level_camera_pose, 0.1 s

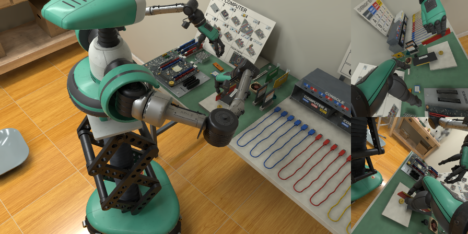R 193 969 1015, 0 100 0, -66 0 75, 0, tips 15 41 124, 16 56 125, 7 45 63, -10 43 56, -22 42 51. L 150 916 1254, 0 100 1, -91 0 41, 96, tips 15 10 123, 23 -100 126, 6 -105 125, -10 -40 66, -21 -39 59. Base. Camera 1964, -1 74 67, 100 1 0
R548742504500600500434500575000t500500500i500500500m500500500r500500500l500500500 L538729564500600501409500541096t500500500i500500500m500500500r500500500l500500500 B500500500

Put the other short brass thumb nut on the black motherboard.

R548740504502600506434497575000t503512496i502487495m500499501 L538729564500600501409500541075t500485501i501508499m500512500
